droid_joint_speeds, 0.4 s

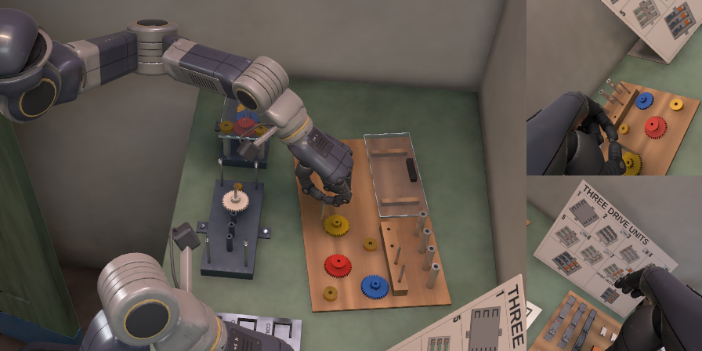R joints 43 84 -38 101 60 -115 34, 491 -240 305, 0 0 -100, 100 0 0, 96, tips 15 -12 123, 21 106 124, 4 106 125, -13 107 122, -28 104 102. L joints 52 68 -72 97 58 -68 16, 567 188 118, 9 -4 -100, -92 38 -10, 0, tips 17 -36 106, 19 -53 108, 6 -43 71, -10 -41 63, -21 -40 57. Torso joints 546. Base. Camera 523 -634 1166, -5 64 -77, 100 9 1

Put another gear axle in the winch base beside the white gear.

[0.00, 0.00, 0.00, 0.00, 0.00, 0.00, 0.00, 0.00, 0.000, 0.000, 0.000, 0.000, 0.000, 0.000, 0.000, 0.000, 0.000, 0.000, 0.000, 0.000, 0.000, 0.000, 0.000, 0.64, -0.19, -0.15, 0.91, -0.10, -0.24, 0.23, 0.99, 0.000, 0.000, 0.000, 0.000, 0.000, 0.000, 0.000, 0.000, 0.000, 0.000, 0.000, 0.000, 0.000, 0.000, 0.000, 0.001, 0.000, 0.000, 0.000]
